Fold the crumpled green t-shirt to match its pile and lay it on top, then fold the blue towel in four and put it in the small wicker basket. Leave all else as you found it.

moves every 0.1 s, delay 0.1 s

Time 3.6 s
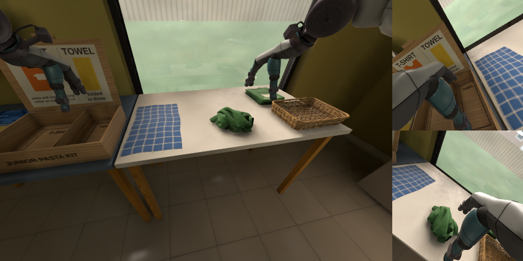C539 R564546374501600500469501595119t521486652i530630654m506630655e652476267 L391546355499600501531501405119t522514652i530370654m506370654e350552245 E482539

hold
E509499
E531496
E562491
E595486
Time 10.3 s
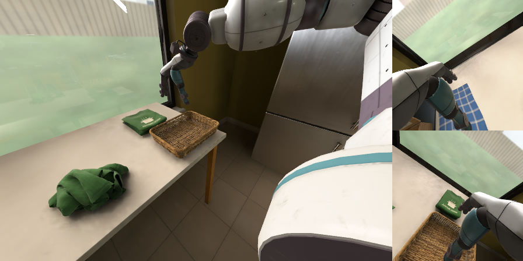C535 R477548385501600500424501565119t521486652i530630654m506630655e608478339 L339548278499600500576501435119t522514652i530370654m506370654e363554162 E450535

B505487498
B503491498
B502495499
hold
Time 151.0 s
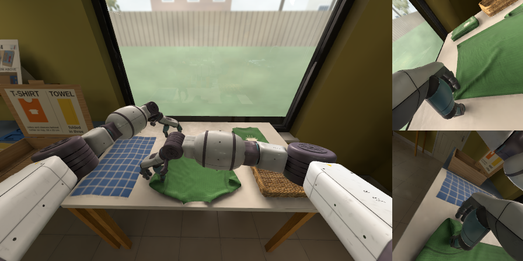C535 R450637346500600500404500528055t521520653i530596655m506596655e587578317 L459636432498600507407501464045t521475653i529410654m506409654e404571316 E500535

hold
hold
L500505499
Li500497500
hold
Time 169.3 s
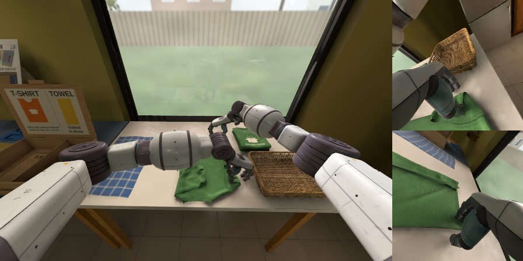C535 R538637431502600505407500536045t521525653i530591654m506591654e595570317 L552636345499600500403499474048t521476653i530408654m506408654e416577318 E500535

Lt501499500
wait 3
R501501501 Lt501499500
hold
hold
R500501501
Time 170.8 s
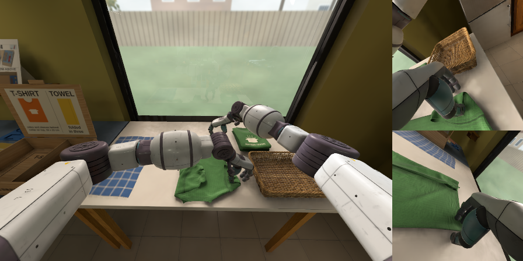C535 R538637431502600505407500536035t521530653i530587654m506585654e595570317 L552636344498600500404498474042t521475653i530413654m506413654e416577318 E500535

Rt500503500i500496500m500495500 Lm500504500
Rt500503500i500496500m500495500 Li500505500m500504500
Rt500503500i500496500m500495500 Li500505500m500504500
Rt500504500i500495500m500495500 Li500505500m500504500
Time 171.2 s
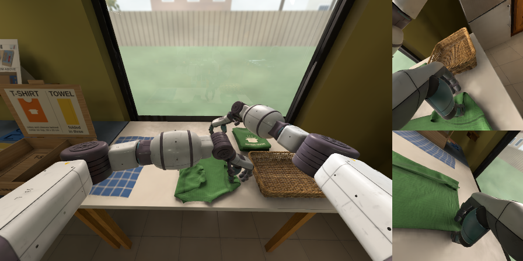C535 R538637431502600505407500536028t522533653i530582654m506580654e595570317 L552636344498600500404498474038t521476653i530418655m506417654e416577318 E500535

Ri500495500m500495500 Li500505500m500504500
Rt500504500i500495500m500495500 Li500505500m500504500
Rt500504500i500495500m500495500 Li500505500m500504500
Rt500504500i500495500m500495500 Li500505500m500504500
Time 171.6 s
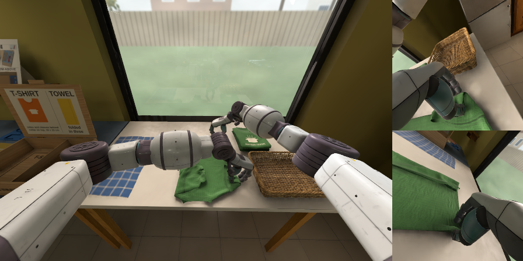C535 R538637431502600505407500536018t522537653i530577655m506574655e595569317 L552636344498600500403499474033t521476653i530425655m506422654e416577318 E500535

Rt500504500i500495500m500495500 Li500505500m500504500
Rt500504500i500495500m500495500 Li500505500m500504500
Rt499504500i500494500m500495500 Li500505500m500504500
Rt499504500i500494500m500495500 Li500505500m500504500
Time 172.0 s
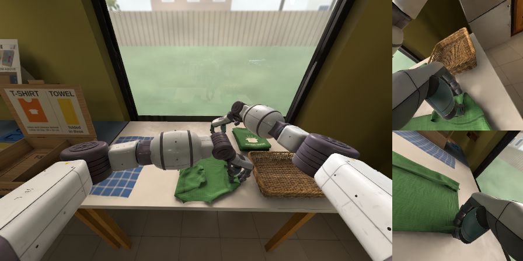C535 R538637431502600505407500536006t522543653i530570655m506567655e595569317 L552636344498600500403499474027t521476653i530431655m506427654e416577318 E500535

Rt500504500i500494500m500495500 Li500506500m500504500
Rt500505500i500493499m500495499 Li500506499m500505500
Rt500505500i500493499m500496500 Li500506499m500505500
Rt500505500 Lm500505500
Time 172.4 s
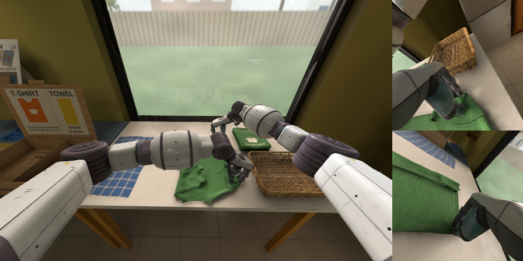C535 R538637431502600505407500536000t521546653i530565655m506562655e595569317 L552636344498600500403499474021t521476653i530437655m506432654e416577318 E500535

Rt500506500 Lm500505500
Rt500503499 Lm500505500
Rt501513496i500491497m500495498 Lt501491500i500503499m500501499
Rt502523492i499485494m501492496 Lt501480498i500509497m500503498
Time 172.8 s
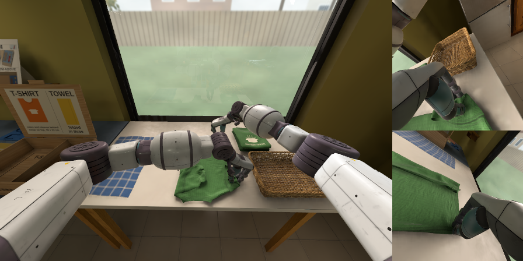C535 R538637431502600505407500536000t521546654i530563655m506562656e595569317 L552636344499600500403499474017t521476653i530440654m506438655e416577318 E500535

Rt503530488i499481491m501490494 Lt502471494i499514494m500506496
Lt503470492i499514493m500508496
Lm501507497
Ri502482493 Li500512494m501505499
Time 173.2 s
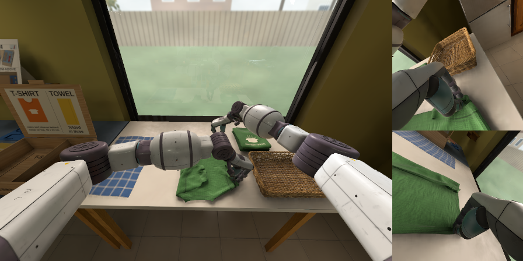C535 R538637431502600505407500536000t520549654i526561654m505561655e595569317 L552636344499600500403499474000t520463652i529444653m506444651e416577318 E500535

Lt504478494
hold
Lt504477494
hold
R500501501 L499504500t504477493
R500499501 L499502500
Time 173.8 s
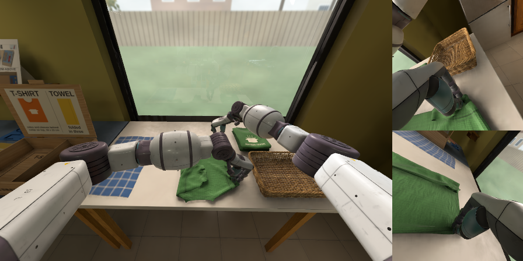C535 R538637431502600505407500536000t521549654i529560654m505562655e595569317 L552636344499600500403499474000t520461652i527442653m507444652e415577318 E500535

R499496501 L498497500
R498494501 L496491500
R497492500 L496486500
R497491500 L496484500
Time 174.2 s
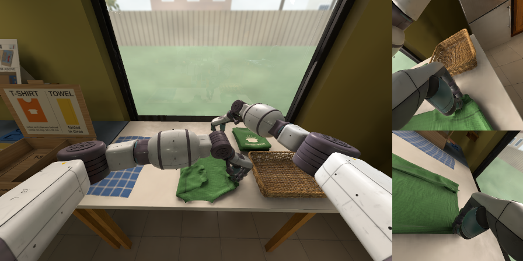C535 R537634431502600505407500536000t521549654i529560654m505562655e595568316 L550633344499600500403499474000t520461652i527442653m507444652e414576317 E500535

R498491500 L496484499
R498492500 L496485499
R498493501 L496487500
R498494501 L497490500499500500500
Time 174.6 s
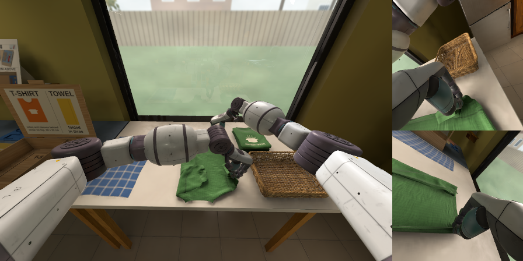C535 R536631431502600505407500536000t521549654i529560654m505562655e595567317 L548626344500600500403500474000t520461652i527442653m507444652e412573318 E500535

R498496500 L498493500
L499496500
hold
hold
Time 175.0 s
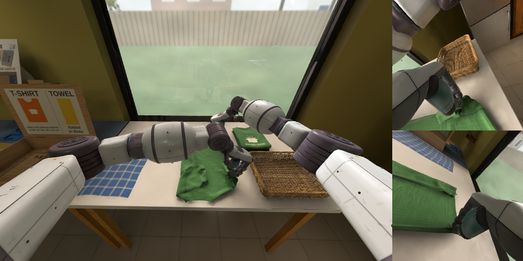C535 R536630431502600505407500536000t521549654i529560654m505562655e595566317 L548624344500600500403500474000t520461652i527442653m507444652e411572318 E500535

hold
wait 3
R498498500 L496497500e495496500
R495496500 L491494500e491493499
R492493500 L486490500e485493497
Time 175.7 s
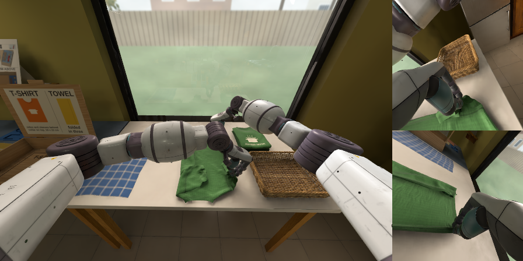C535 R535629431502600505407500536000t521549654i529560654m505562655e595566317 L547623344500600500403499474000t520461652i527442653m507444652e410571318 E500535

R490492501 L482489500e483493496
R489493500 L480490500e482493495
R489494500 L480490500
R490495501 L480492501
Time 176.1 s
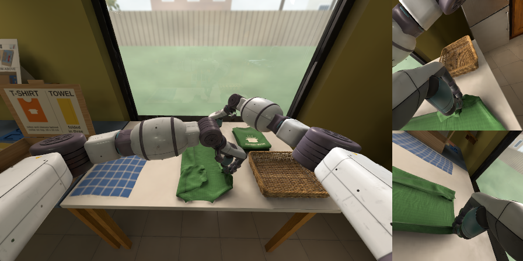C535 R530626431502600505407500536000t521549654i529560654m505562655e593564318 L538618344500600500403500474000t520461652i527442653m507444652e402567315 E500535

R489496501 L480494501
R488497501 L480495500
R488498500 L479497501
R489499500 L479500500500502500500
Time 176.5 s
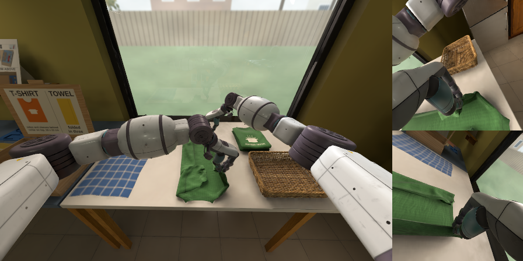C535 R525624431502600505407500536000t520549654i529560654m505562655e590564319 L529616344500600500403500474000t520461652i527442653m507444652e394566312 E500535

R490500501 L479501500500503500500e481496491
R489502501 L478503501500503500500
R488503500e493498504 L478503502499503500500
R488503500 L478505502499503500500
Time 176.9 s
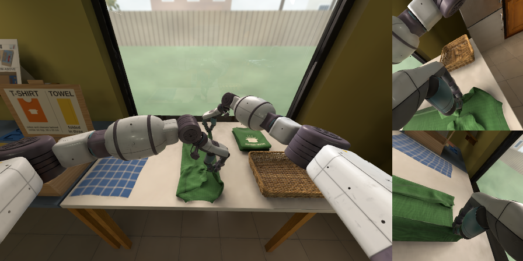C535 R520625432502600505407500536000t520549654i529560654m505562655e588564320 L520617344500600500402500478000t520461652i527442653m507444652e386565308 E500535

R489502501 L479505502500504500500
R489504500 L479506502500504501500
R489505500 L480507502500503500500
R489505500 L481508502500502499500
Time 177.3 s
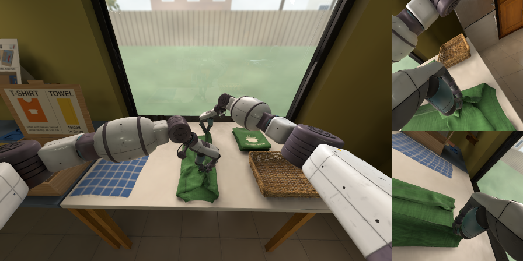C535 R516626432502600505407500536000t521549654i529560654m505562655e584564321 L511620345500600500401500483000t520461652i527442653m507444652e379566303 E500535

R489506501 L481509502500502499500e486502489
R489508501 L481511503500502499500e486502489
R490509500 L483513502500502498500e488504489
R492508499 L487512502
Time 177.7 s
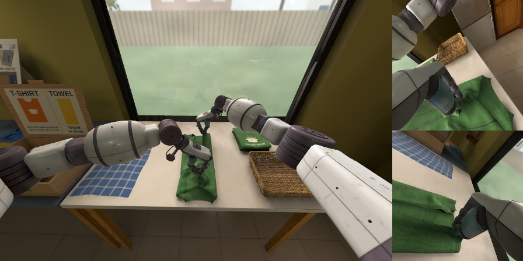C535 R512629432502600505407500536000t521549654i529560654m505562655e581565322 L504624346502600500401502486000t520461652i527442653m507444652e375567300 E500535

R495505500 L490509502500501499500
R498504500
hold
hold
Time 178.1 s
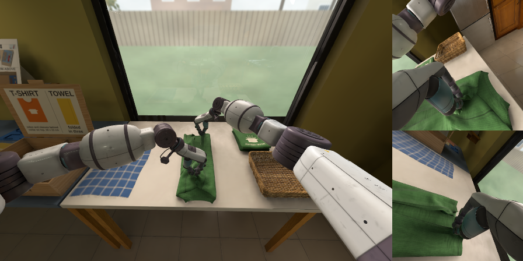C535 R510631432502600505407500536000t521549654i529560654m505562655e579566322 L501627347503600500401503487000t520461652i527442653m507444652e372569296 E500535

hold
hold
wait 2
R500499499
hold
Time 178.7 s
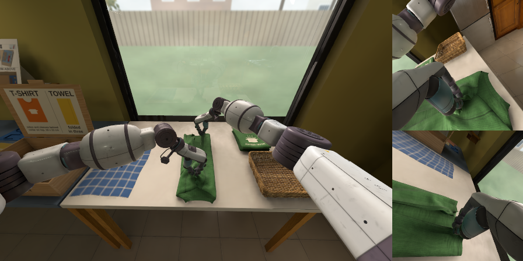C535 R510631432502600505407500536000t521549654i529560654m505562655e580566322 L501627347503600500401503487000t520461652i527442653m507444652e372569296 E500535

R500500500
hold
hold
hold
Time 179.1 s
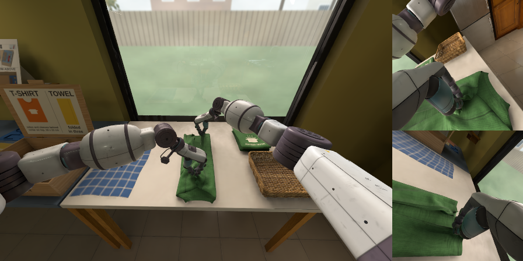C535 R510631432502600505407500536000t521549654i529560654m505562655e580567322 L501627347503600500401503487000t520461652i527442653m507444652e372569296 E500535

R499502500499500499500 L499504500
R498505500499500498500 L499507500500500499500
R497507500499500497500 L498509500500500498500
R497507500499500497500 L498509500501500498500
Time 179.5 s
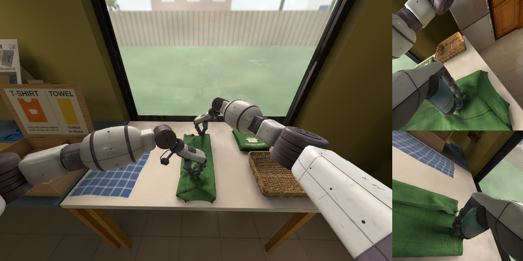C535 R509633432504600504407503536000t521549654i529560654m505562655e577566322 L500629347505600500401505487000t520461652i527442653m507444652e371571295 E500535

R497506500499500497500 L499509500501500498500
R498506500499500497500 L499508500
hold
hold
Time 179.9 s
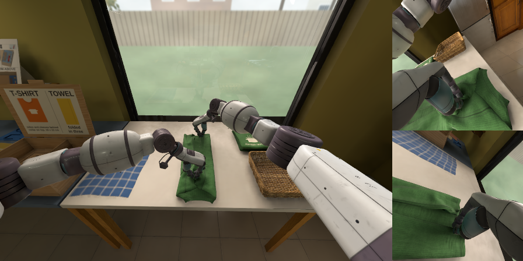C535 R509635432508600502407507536000t521549654i529560654m505562655e574566323 L500632347506600501401507487000t520461652i527442653m507444652e371573294 E500535

L500500500
R500500500
hold
L500500500
hold
Rt503524490i499487494m502493495 Lt504481494i501512495m500501499
Rt502508496i500500499m501504498 Lt503492498i502497500m499489501
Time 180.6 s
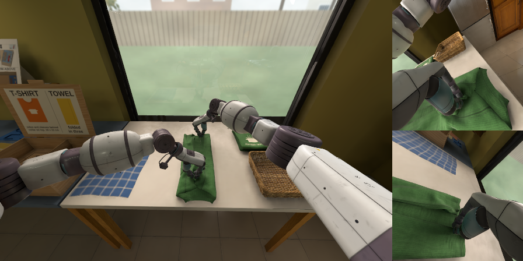C535 R508635432508600502407507536000t521549654i529560654m505562655e574566323 L500632347506600501401506487000t520461652i527441653m507444652e371573294 E500535

Rt501490500i501514501m500516500 Lt502504501i502481502m499480502
Rt501485501i501518501m500513500 Lt502509501i502477501m499476502
Rt501483501i500515501m500514500 Lt501513502i502479501m500484501
Rt500490500i500511500m500509500 Lt500508501i501486500m500488501
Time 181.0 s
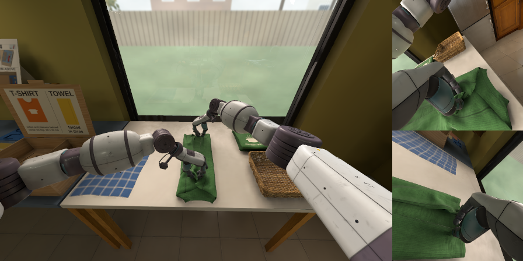C535 R508635432508600502407507536019t522537654i530577655m506577655e574566323 L500632347506600501401506487026t522467653i529420655m506421654e371573294 E500535

Rt500497500m500506500 Lt500503500i501494500
hold
hold
hold
hold
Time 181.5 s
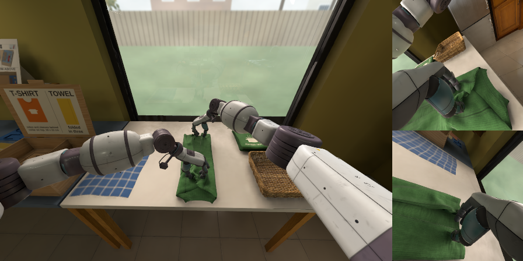C535 R508635432508600502407507536028t522534654i530582655m506583655e574566323 L500632347506600501401506487035t522470653i530414655m506415655e371573294 E500535

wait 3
R497498500 L499498500
R494496500500500501500 L497495500
R492492500 L495490500
R493489500501500502500 L492487500
R496486500501501502500 L490486500500498500500
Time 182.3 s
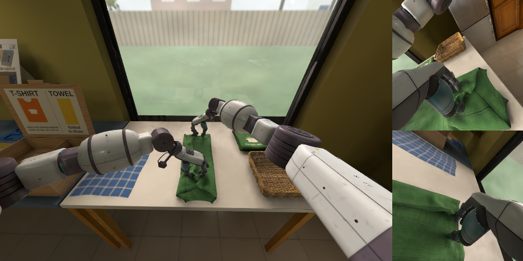C535 R506633432507600502407506536028t522534654i530582655m506583655e574565323 L498629347506600501401506487035t522470653i530414655m506415655e369571293 E500535

R500484498501503502500e515493499 L489486499499495501500
R503481495501503502500e521490499 L487484499499493502500
R507480492500504501500 L485482498499491502500
R510478488500505501500 L483482497499490502500e485484490
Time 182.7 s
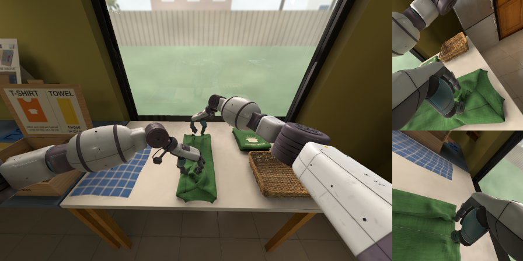C535 R506627431505600504408503539028t522534654i530582655m506583655e579563322 L494624346505600501402505481035t522470653i530414655m506415655e366568291 E500535

R513475486500505502500 L480482496499491502500
R517473483500504502500 L478480495500491502500
R519473481500504501500 L477480494499491503500
R517477483500503501500 L480483495499492502500
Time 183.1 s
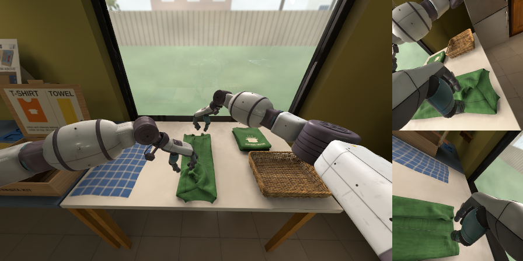C535 R511616425503600504411501545028t522534654i530582655m506583655e594559319 L485616345502600501406502467035t522470653i530414655m506415655e359562286 E500535

R514482488500502501500 L486487497500495501500
R508491494 L492494499500497501500
hold
hold
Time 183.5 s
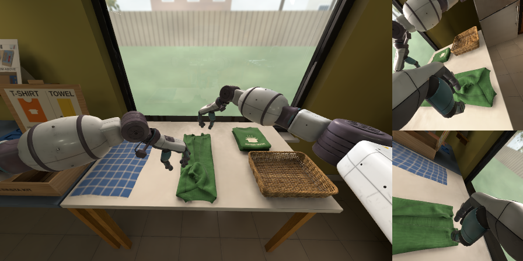C535 R517608420502600505412500548028t522534654i530582655m506583655e604556315 L478610343500600500409500459035t522470653i530414655m506415655e354558281 E500535

hold
R504499494500502501500 L505501500t500499500i500502500m500502500
R509497487500503501500t500496500i500504500m500503500e519496491 L511502501500500499500t500495500i500505500m500505500
R516497480500504502500t500493500i500507500m500507500e529495485 L517504502501499498500t500492500i500508500m500505500
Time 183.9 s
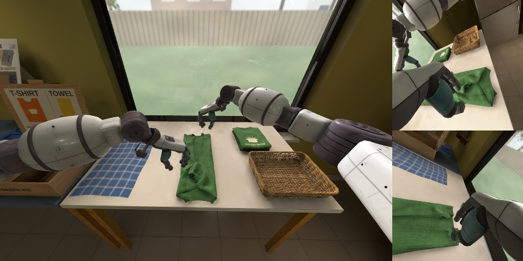C535 R518608418502600505413499550028t522534654i530582655m506583655e608555313 L480610343500600500409500459034t522470653i530415655m506415655e356559283 E500535

R519496475500506502500t500490500i500510500m500510500 L521506503502498497500t500490500i500505500m500505500
R520497471500507502500t500492500i500508500 L521507504502498497500t500497500i500505500m500505500
R518497471500506503500 L520507504501498497500t500497500i500504500m500505500e510506510
R517498471499506503500 L518507503501498498500t499500500i500502500m500501500
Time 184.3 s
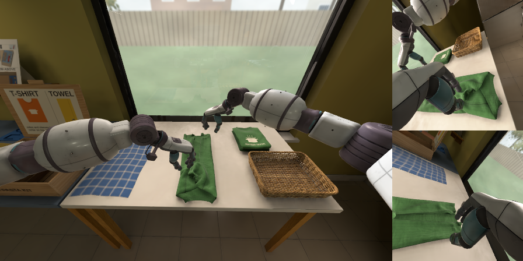C535 R524607409500600505417497556046t521525654i530591655m506592655e619555306 L487612345504600502410504457019t522461653i530422655m506421655e358562286 E500535

R516499471499506503500 L516507503502498497500t500491498i499506498m500502499
R514499471500506502500 L514508502502498497500t500499500i500501500m500501500
R513499470500506502500e526496477 L511509502502498497500t500498500i500502500m500502500
R511499470499506502500e525495477 L509509502502498497500t501494499i500505499m500504499
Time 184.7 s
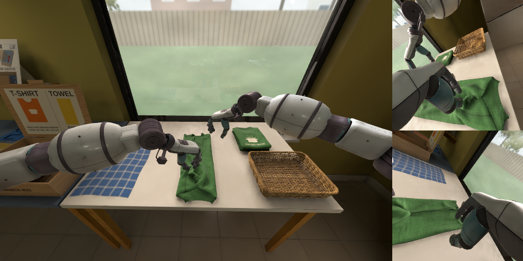C535 R532606394497600506424494565049t521523654i530593655m506593655e636554293 L495616346508600504412509454012t522457652i530426654m506424654e363566289 E500535

R511500469499506502500e523498477 L506510501502498497500t500502501i500499500m500501500
R509501469499506502500e521499477 L504510501t500502501m500499500
R507500470500506502500 L501509502501499499500
R506501469500505501500 L500511502
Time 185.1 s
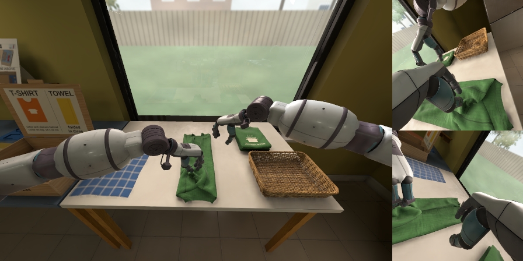C535 R536606381494600506431491572049t521523654i530593655m506593655e645553283 L498620347511599506413513452012t522458653i530426654m506425654e363569289 E500535

R506503469499504500500 L500513501
R505503469499504500500 L500512501
R505504468499504500500 L499513501
R505505467499504500500e514498480 L498514501
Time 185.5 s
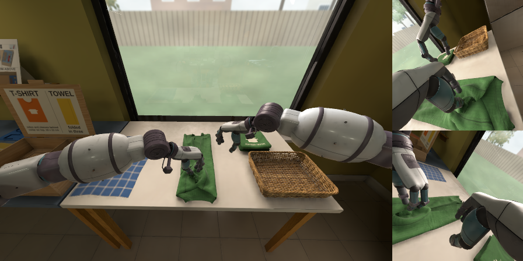C535 R539607368494600507436491576049t521523654i530593655m506593655e652554274 L498625348512599507413513452013t522459653i530425654m506425654e364572288 E500535

R504505468499505500500e513497481 L497515501
R503506468500505500500e511499482 L497515501
R502507468500504500500 L497514500
R501506473499503500500 L497512500
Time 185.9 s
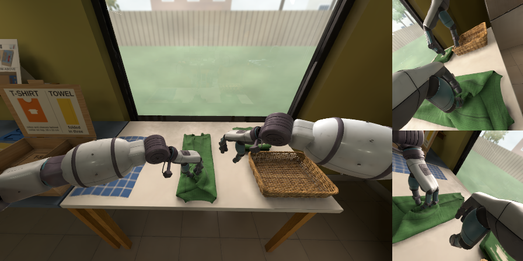C535 R541609354495600508442491581049t521523654i530593655m506593655e657553266 L497631348512599507413513452013t522459653i530425654m506425654e364574287 E500535

R500504481499502500500 L497509500e498500498
R499502491
hold
hold
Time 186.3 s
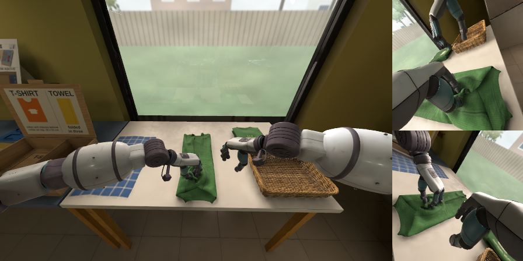C535 R540610347495600507444491582049t521523654i530593655m506593655e658554264 L496634348512599507413514452013t522459653i530425654m506425654e363574286 E500535

hold
Lt499501500
L500497500
L499490500
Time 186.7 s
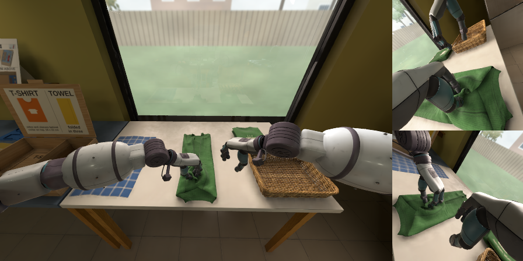C535 R540610347495600507444491582049t521523654i530593655m506593655e658554264 L496634348512599507413513452013t522459653i530425654m506425654e363574286 E500535

L498482499
L497476497
L495476496500498500500
L492481495500494501500
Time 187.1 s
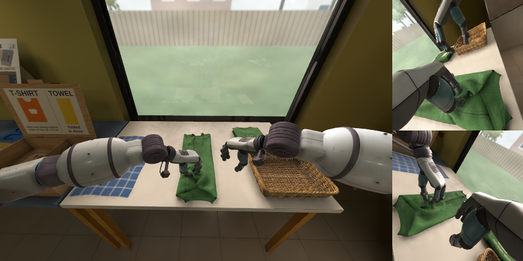C535 R540610347495600507444491582049t521523654i530593655m506593655e658554264 L495626347512599507414513451014t521459653i530425654m506425654e361570285 E500535

L490488491500491502500
L488491489500488502500
L485492486501486503500
L482494483501486503500e489496487
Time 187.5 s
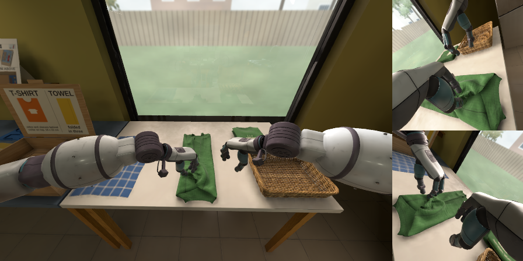C535 R540610347495600507444491582049t521523654i530593655m506593655e658554264 L490621343508599509422512439014t521459653i530425654m506425654e357570281 E500535

L479495480501486503500
L476496478501486503500
L477498479500487503500
L482499483500490503500
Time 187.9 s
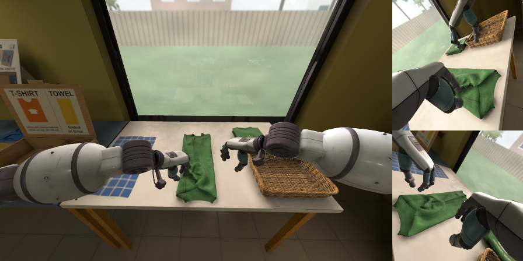C535 R540611347495600507444491582049t521523654i530593655m506593655e658554264 L481619336503599511434510426014t521459653i530425654m506425654e352569275 E500535

L488499489500494502500
hold
L499501499
hold
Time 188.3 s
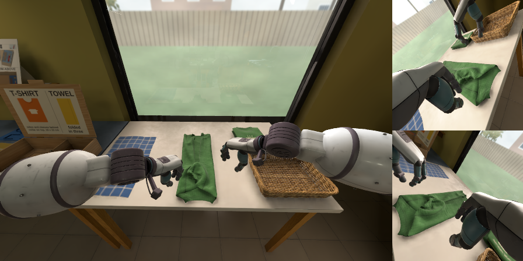C535 R540611347495600507444491582049t521523654i530593655m506593655e658554264 L476618331500599511442509419014t521459653i530425654m506425654e350569271 E500535

hold
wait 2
L500500499
hold
hold
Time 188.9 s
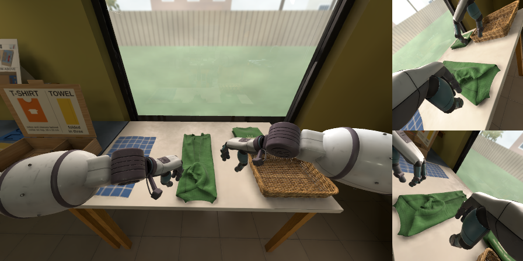C535 R540611347495600507444491582049t521523654i530593655m506593655e658554264 L476619330499599511442509419014t521459653i530425654m506425654e349569271 E500535

hold
R494504493499501500500 L502501499499500499500t500504500i500496500m500497500
R486509485498501501500 L504503498497499498500t500507500i500493500m500493500
R478513478497502502500 L507505497496498497500t500510500i500490500m500490500
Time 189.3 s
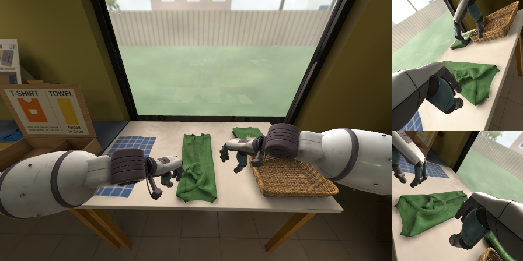C535 R538613344494600506445492583049t521523654i530593655m506593655e657555265 L477619330501600509442508419020t521462653i530422654m506422654e350569271 E500535

R474516473496502502500 L508506496495498497500t500511500i500489500m500489500
R473517472496502502500 L509508495495498497500t501511500i500488500m500489500
R475517474496502502500e490512512 L508508496495498496500t501508500m500492500
R478516477496502503500 L507509497495498496500
